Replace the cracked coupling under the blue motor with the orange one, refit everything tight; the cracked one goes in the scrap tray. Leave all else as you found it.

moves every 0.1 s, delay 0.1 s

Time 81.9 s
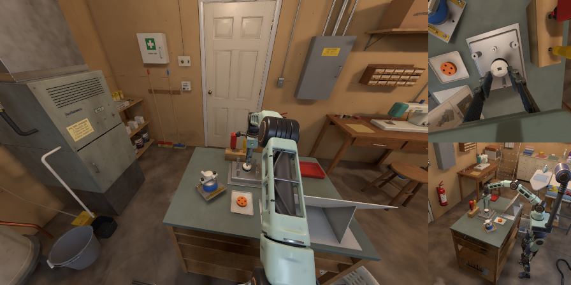C534 R553649422501600499515500599043e544552339

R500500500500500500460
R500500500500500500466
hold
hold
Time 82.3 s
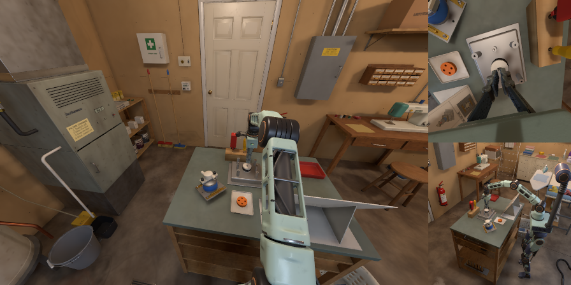C534 R553649422501600499515500599001e544552339

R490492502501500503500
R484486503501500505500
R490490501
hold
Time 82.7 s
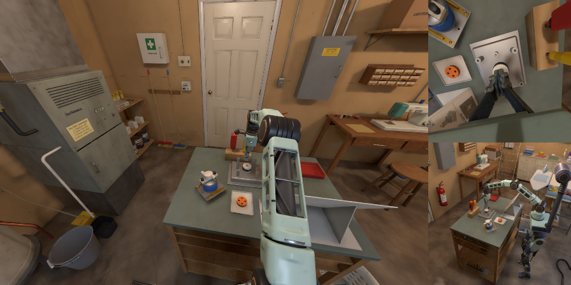C534 R549645423497600500515500599000e544551338

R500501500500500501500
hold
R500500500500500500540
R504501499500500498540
